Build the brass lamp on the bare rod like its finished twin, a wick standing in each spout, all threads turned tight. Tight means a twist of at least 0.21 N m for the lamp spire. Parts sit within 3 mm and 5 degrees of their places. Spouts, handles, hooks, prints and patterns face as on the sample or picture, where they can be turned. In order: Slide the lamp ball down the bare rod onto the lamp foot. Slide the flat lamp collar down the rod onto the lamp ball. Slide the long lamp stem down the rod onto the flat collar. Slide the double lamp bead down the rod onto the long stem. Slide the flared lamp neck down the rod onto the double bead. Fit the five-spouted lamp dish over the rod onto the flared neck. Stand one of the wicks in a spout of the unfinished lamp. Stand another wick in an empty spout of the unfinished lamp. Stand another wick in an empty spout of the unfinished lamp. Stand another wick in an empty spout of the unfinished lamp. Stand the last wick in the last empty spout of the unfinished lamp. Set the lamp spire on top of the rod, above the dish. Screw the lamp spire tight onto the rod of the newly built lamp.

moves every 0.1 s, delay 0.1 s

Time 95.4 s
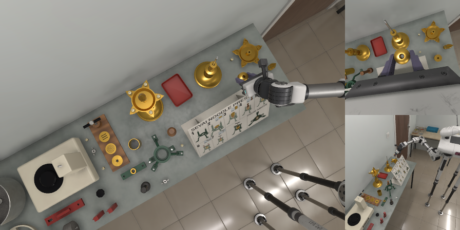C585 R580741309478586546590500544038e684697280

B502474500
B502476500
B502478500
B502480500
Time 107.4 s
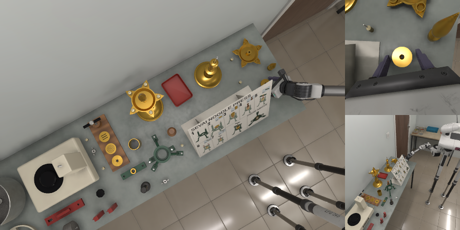C585 R628816317464587534569500572068e736745284

hold
R500500500500500500467
hold
hold
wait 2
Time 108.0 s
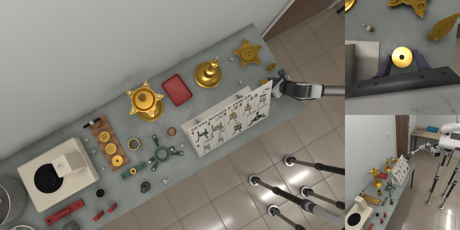C585 R628816317464587534569500572048e736745284

hold
R501496499
R502489498
R504477497
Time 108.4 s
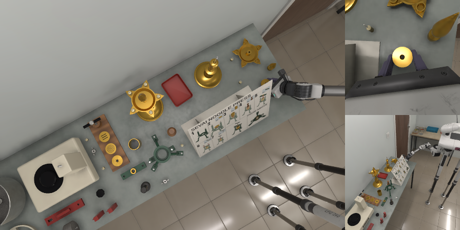C585 R629815317464587534569500572048e736744284

R505465497
R505456503
R502451510500501500500
R499449517
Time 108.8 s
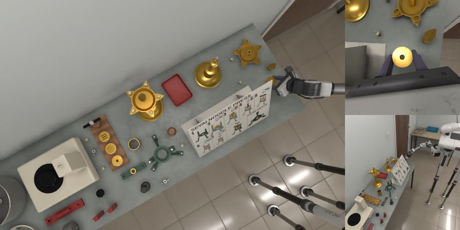C585 R630798318464587535570500572048e739734284

R497449521500501500500
R495448522
R492448520500501500500
R484450517
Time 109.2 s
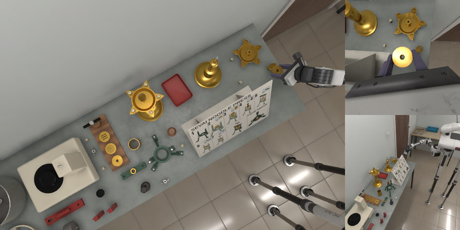C585 R628776327465587535571500571048e736723286

R473454511
R463461505500500500500
R455469498
R450475494
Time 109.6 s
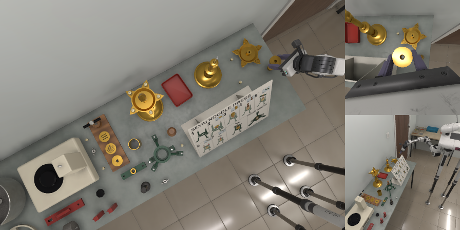C585 R614760330465587535571500571048e722714291

R448478491500499501500
R448478491
R449479490
R448480490500499500500
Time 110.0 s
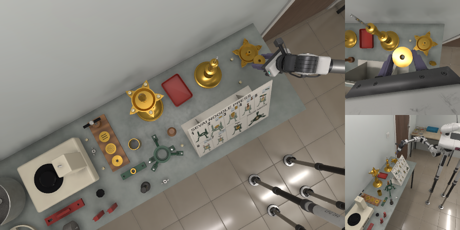C585 R592750327464587535570500571048e702709294

R448480490
R451481491
R456482492501499501500
R464485494
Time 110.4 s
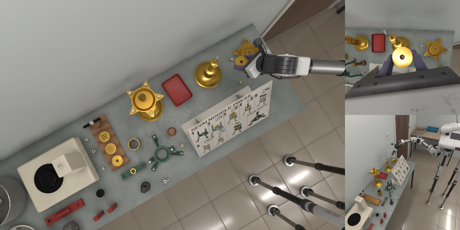C585 R571742324464587534569500572048e681704293

R474490496
R484494498500500500500
R491497500
R495498500
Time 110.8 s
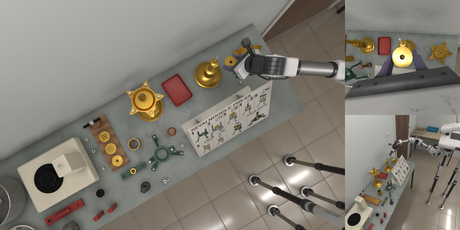C585 R563739323464587535569500572048e673703291

R498499500500500500500
hold
hold
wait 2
R495501505
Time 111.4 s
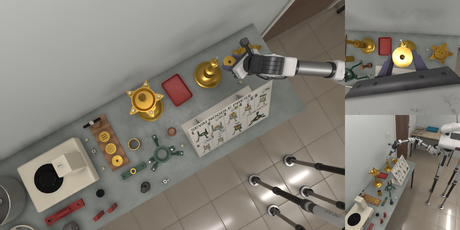C585 R563739323464587535569500572048e672703290

R489503511
R483505517
R480506520500500499500
R482507517
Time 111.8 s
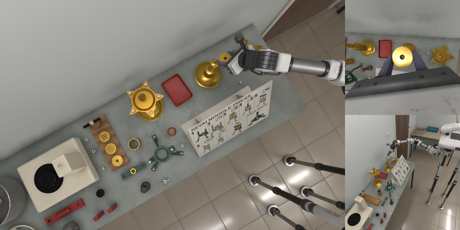C585 R557741329464587534569500572048e664705288

R487508511
R494509506
R498508502
R500509501
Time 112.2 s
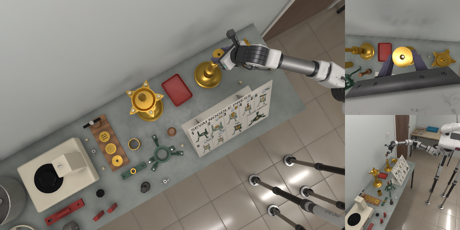C585 R553744332464587534569500572048e659707287

R500511500
R501518500
R501525500
R500529500
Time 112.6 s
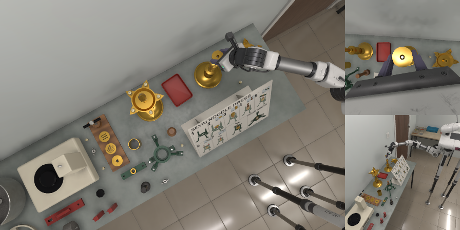C585 R553751332464587534569500572048e660711288

R500528501
R500521500
R501513500
R501508500
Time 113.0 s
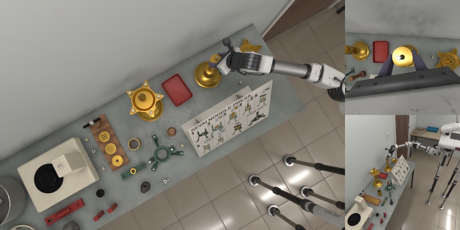C585 R553760332464587534569500572048e661715289

R500505501
R500504501
hold
hold
R500501500500500500500
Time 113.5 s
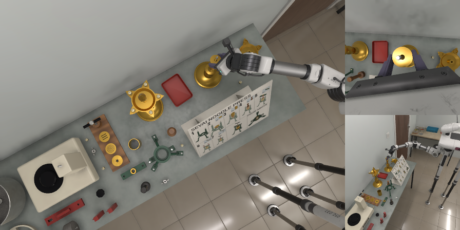C585 R553761332464587535569500572048e661716289

hold
hold
hold
R500500500
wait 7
R500500500500500500516
hold
hold
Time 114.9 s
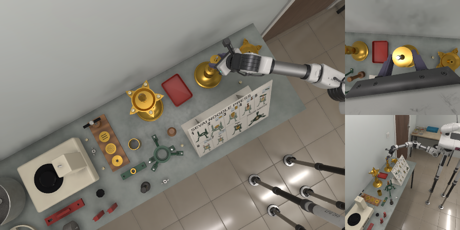C585 R553761332464587535569500572048e661716289

hold
hold
hold
R505498496
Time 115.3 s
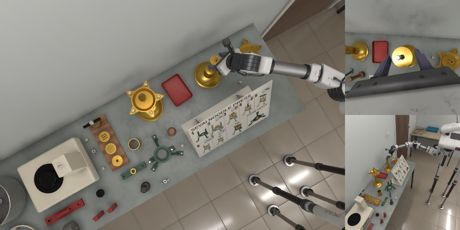C585 R553761332464587535569500572064e661716289

R510495492499500500500
R514490488
R516485485500500500478
R520478485
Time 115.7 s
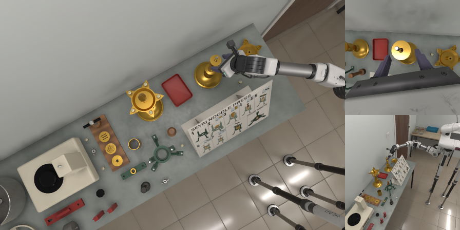C585 R558758328464587534569500572064e668713291

R525476490500500501500
R534493503500499501500
R541514516500498500500
R545526522500498500500
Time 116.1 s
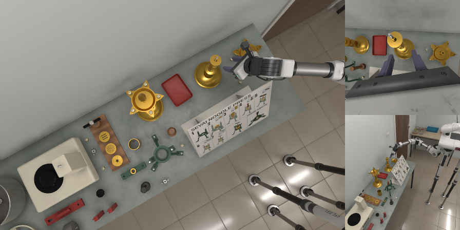C585 R569753326463586535568500573042e677709293

R545527523500498500500
R546526522500498500500
R545526523500498500500
R545527523500498500500
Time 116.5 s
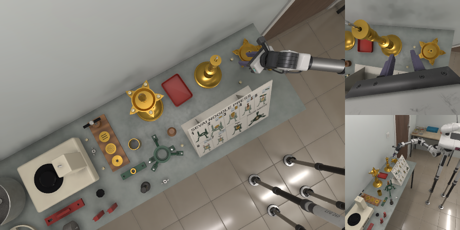C585 R591766336462586533566500575042e701717296

R545528523500498500500
R543530523501499501500
R538534525
R528541525501501501500
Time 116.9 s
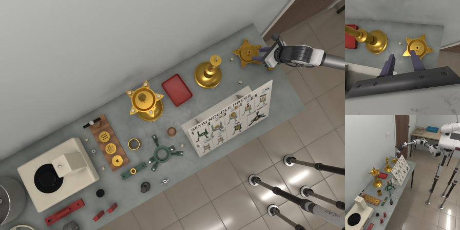C585 R609779345461586533564501576042e716725294

R517545525501502501500
R506546523501503501500
R498542519501504501500
R494533513501504501500
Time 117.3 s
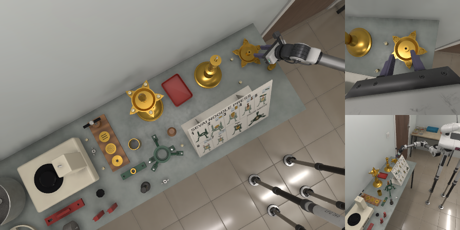C585 R613795354460585534566501575042e717733293

R495523509
R497512506
R498507503501501500500
hold
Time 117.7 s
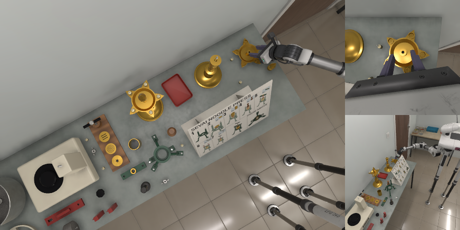C585 R611804358461584537569500573042e712740293

hold
hold
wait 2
R499507501
R497513503
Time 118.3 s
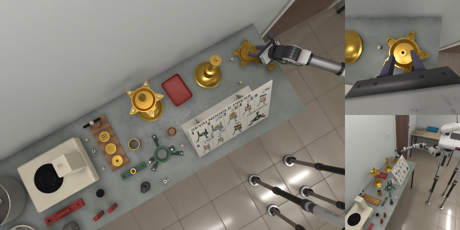C585 R611804358461584537569500572042e712740293

R495519504
R496521504
R497520503
R497515502
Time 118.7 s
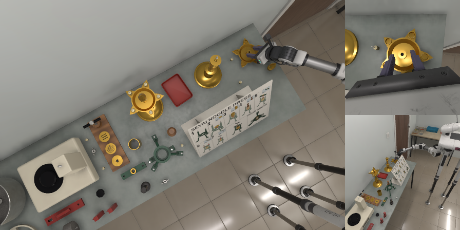C585 R610811359461584537569500572042e709743293

R498511501
R499507501
hold
hold
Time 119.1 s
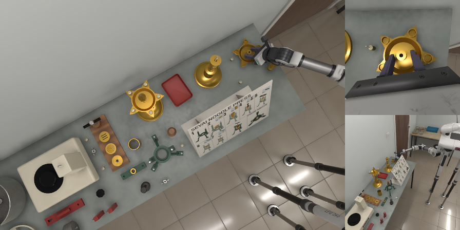C585 R609816360461584537569500572042e707746293

hold
R500500500500500500469
hold
hold
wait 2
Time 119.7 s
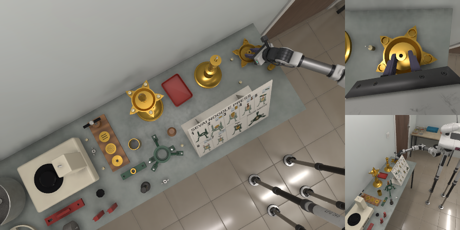C585 R609816360461584537569500572024e707746293

hold
R501496500
R502490498
R502480497
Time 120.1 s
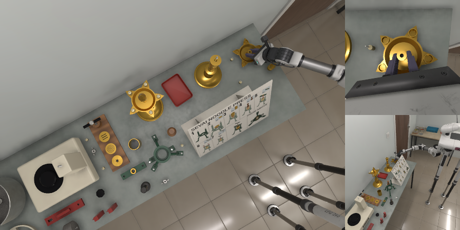C585 R609815360461584537569500572023e707746293

R503473496
R502467494500501501500
R497463490500502500500
R489458486499503500500
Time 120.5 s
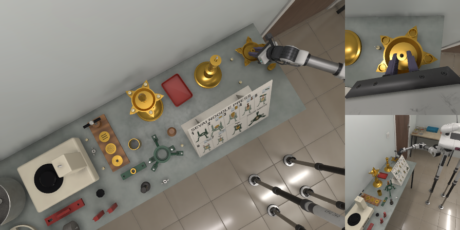C585 R610803357461584538570500571023e711739294

R482454483499503500500
R478452481499504500500
R478451479499505499500
R480451478499505499500
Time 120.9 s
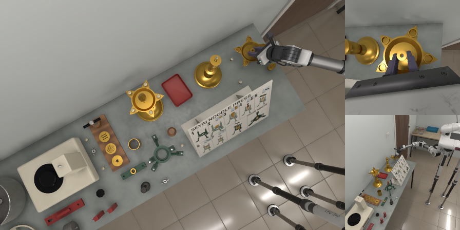C585 R601784350465585539575500567023e706728295

R481450476500505500500
R484450476500505500500
R486450475499505500500
R488450474499505500500
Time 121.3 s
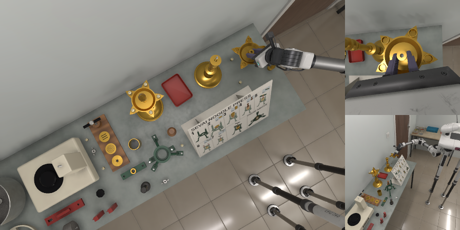C585 R594763340468585541580500561023e700716296

R489450473500505500500
R487451473500505500500
R483454471500505500500
R475463470500505500500
